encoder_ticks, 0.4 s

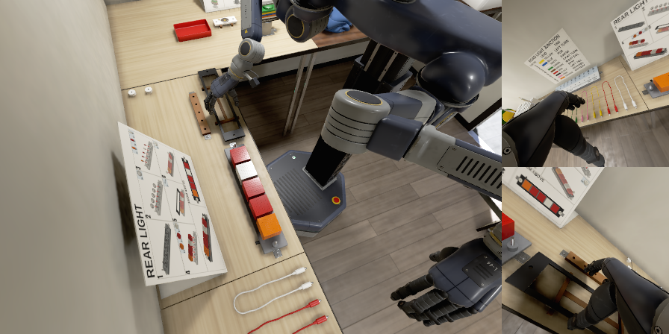R joints 84 103 -132 136 19 -50 103, 336 -311 57, 0 0 -100, 96 -29 0, 92, tips 15 -7 124, 24 100 126, 7 101 126, -10 40 66, -21 40 59. L joints -5 110 74 101 -75 -106 -92, 401 437 299, 0 0 -100, -100 0 0, 96, tips 15 12 123, 21 -106 124, 4 -106 125, -13 -107 122, -28 -104 102. Torso joints 541. Base. Camera 693 272 792, -33 -36 -87, -79 61 4
3004,3221,550,3591,2262,1480,3217,92,15,-7,124,24,100,126,7,101,126,-10,40,66,-21,40,59,1992,3296,2888,3201,1194,846,996,96,15,12,123,21,-106,124,4,-106,125,-13,-107,122,-28,-104,102,541,0,0,2048

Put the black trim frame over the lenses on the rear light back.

3214,3215,552,3531,2271,1656,3028,92,15,-8,123,23,101,126,7,101,126,-10,40,66,-21,40,59,1991,3294,2889,3200,1195,848,997,96,15,12,123,21,-106,124,4,-106,125,-13,-107,122,-28,-104,102,542,0,0,2048
